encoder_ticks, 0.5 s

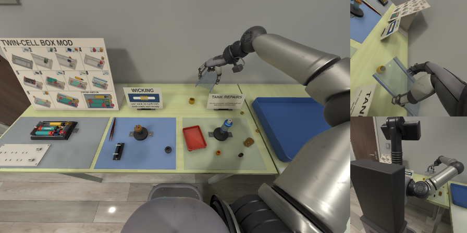R joints 129 43 52 77 -37 -59 -42, 569 -148 122, 1 0 -100, 51 86 0, 65, tips 13 0 105, 20 78 105, 5 78 105, -8 36 47. Torso joints 596. Base. Camera 123 -2 456, 58 1 -82, 1 -100 0
3521,2534,2639,2923,1623,1379,1565,65,13,0,105,20,78,105,5,78,105,-8,36,47,596,0,0,2048

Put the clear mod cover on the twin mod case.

3880,2447,2372,3259,1430,1594,2292,51,14,13,105,19,70,105,5,73,105,-8,36,47,596,0,0,2048
